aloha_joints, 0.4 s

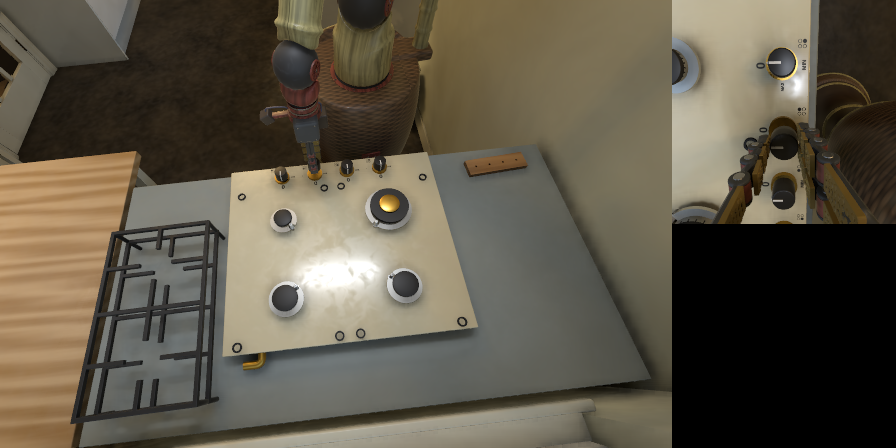R joints 36 -16 44 123 1 28 -124, 291 -187 107, 0 0 -100, -100 5 0, 31. Torso joints 266. Base. Camera 781 -193 747, -42 5 -91, 18 98 -4
[0.629, -0.271, 0.775, 2.140, 0.011, 0.495, -2.163, 0.24, 0.266, 0.000, 0.000, 0.000]

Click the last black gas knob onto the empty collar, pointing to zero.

[0.625, -0.267, 0.776, 2.137, 0.011, 0.492, -2.159, 0.16, 0.266, 0.000, 0.000, 0.000]
